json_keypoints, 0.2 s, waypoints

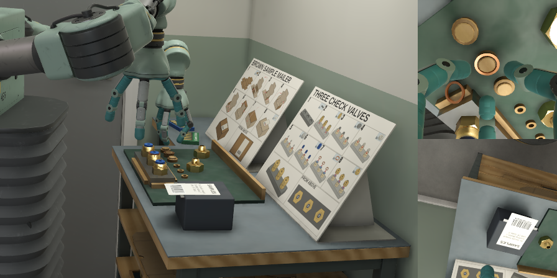R 403 -135 256, 0 0 -100, 0 100 0, 142, tips 0 -82 147, 71 41 147, -71 41 147. L 435 494 64, 0 -1 -100, 97 23 0, 39, tips 0 27 147, 24 -13 147, -23 -14 147. Base. Camera 502 -1451 572, 2 97 -25, 100 0 7
{"right": {"points": [403.5, -134.8, 376.3, 402.9, -215.9, 256.4, 403.4, -53.8, 256.3], "thumb": [0.0, -81.8, 146.7], "index": [70.7, 40.8, 146.7], "middle": [-70.7, 40.8, 146.7]}, "left": {"points": [434.2, 495.1, 183.7, 463.0, 501.2, 63.8, 406.1, 487.6, 63.7], "thumb": [0.0, 27.1, 146.5], "index": [23.9, -13.4, 146.9], "middle": [-23.5, -13.9, 146.5]}, "base": [0.0, 0.0, 0.000]}

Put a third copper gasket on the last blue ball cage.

{"right": {"points": [403.4, -134.5, 376.4, 402.9, -215.6, 256.4, 403.4, -53.5, 256.3]}, "left": {"points": [433.7, 494.3, 167.0, 462.4, 500.5, 47.1, 405.8, 487.0, 47.0], "thumb": [0.0, 26.8, 146.5], "index": [23.9, -13.5, 146.9], "middle": [-23.6, -14.0, 146.5]}, "base": [-0.2, -0.1, 0.000]}
